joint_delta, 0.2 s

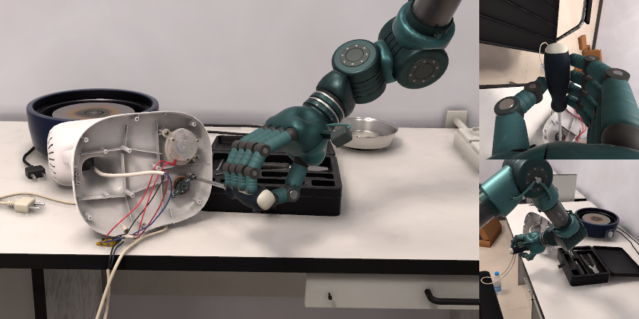R joints -15 50 101 -63 33 -62, 425 377 119, -47 65 -60, -15 61 78, 24, tips 0 -23 145, 35 19 146, 12 20 146, -12 18 146, -35 16 146. Camera -571 403 510, 94 -1 -33, 0 -100 2

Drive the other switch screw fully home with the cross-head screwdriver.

R521529502449471491485t500529487i500489496m500489497r500490497l500490497
